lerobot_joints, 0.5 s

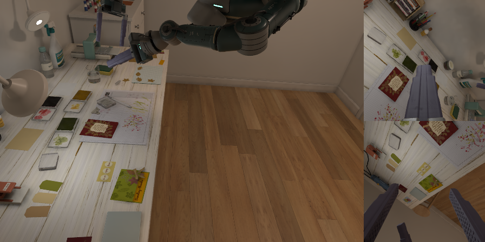R joints -11 75 13 117 85 -69 -57, 336 -302 389, 39 30 -87, -91 25 -33, 80. L joints 71 12 -92 85 40 -31 -79, 435 -139 385, 47 -70 -54, -12 -66 75, 0. Torso joints 763. Camera 852 564 760, -59 -54 -60, -71 70 7
{"right_j1.pos": -11.5, "right_j2.pos": 74.8, "right_j3.pos": 13.4, "right_j4.pos": 117.0, "right_j5.pos": 84.9, "right_j6.pos": -69.2, "right_j7.pos": -56.8, "right_grip.pos": 100, "left_j1.pos": 70.9, "left_j2.pos": 12.0, "left_j3.pos": -92.0, "left_j4.pos": 85.1, "left_j5.pos": 39.9, "left_j6.pos": -30.5, "left_j7.pos": -79.4, "left_grip.pos": 0, "t1.pos": 763.0}

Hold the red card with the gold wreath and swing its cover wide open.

{"right_j1.pos": 13.6, "right_j2.pos": 75.2, "right_j3.pos": -8.2, "right_j4.pos": 109.0, "right_j5.pos": 87.4, "right_j6.pos": -71.5, "right_j7.pos": -90.7, "right_grip.pos": 100, "left_j1.pos": 78.6, "left_j2.pos": -4.4, "left_j3.pos": -106.9, "left_j4.pos": 65.4, "left_j5.pos": 35.0, "left_j6.pos": -16.7, "left_j7.pos": -99.6, "left_grip.pos": 1, "t1.pos": 763.0}
